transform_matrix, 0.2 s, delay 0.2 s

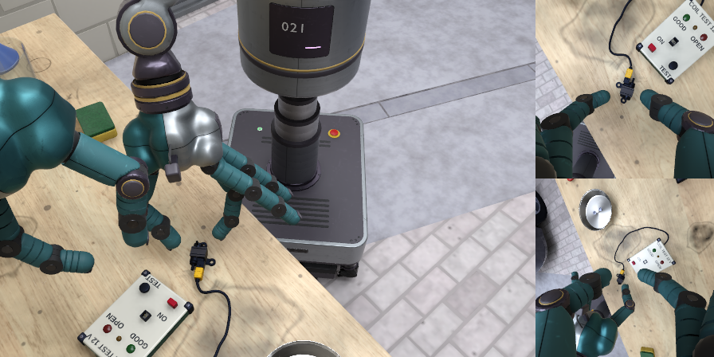R 888 -210 1181, 7 37 -93, 38 -87 -32, 46, tips 0 -38 231, 37 164 207, 0 36 235, -37 164 207. L 733 -151 976, 35 15 -93, 28 -96 -5, 53, tips 0 43 232, 37 -164 207, 0 -39 234, -37 -164 207. Camera 1172 17 1682, -62 -6 -78, -9 100 0
right matrix: 0.924 0.376 0.066 0.888 0.327 -0.868 0.373 -0.210 0.198 -0.323 -0.925 1.181; gripper: 0.046; thumb: 0.000 -0.038 0.231; index: 0.037 0.164 0.207; middle: 0.000 0.036 0.235; ring: -0.037 0.164 0.207
left matrix: 0.896 0.275 0.348 0.733 0.237 -0.960 0.149 -0.151 0.375 -0.050 -0.926 0.976; gripper: 0.053; thumb: 0.000 0.043 0.232; index: 0.037 -0.164 0.207; middle: 0.000 -0.039 0.234; ring: -0.037 -0.164 0.207

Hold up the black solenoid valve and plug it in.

right matrix: 0.924 0.376 0.067 0.889 0.327 -0.869 0.373 -0.210 0.198 -0.323 -0.926 1.181; gripper: 0.047; thumb: 0.000 -0.039 0.231; middle: 0.000 0.036 0.234; ring: -0.037 0.164 0.206
left matrix: 0.897 0.278 0.343 0.719 0.238 -0.959 0.153 -0.157 0.371 -0.056 -0.927 1.034; gripper: 0.052; thumb: 0.000 0.042 0.232
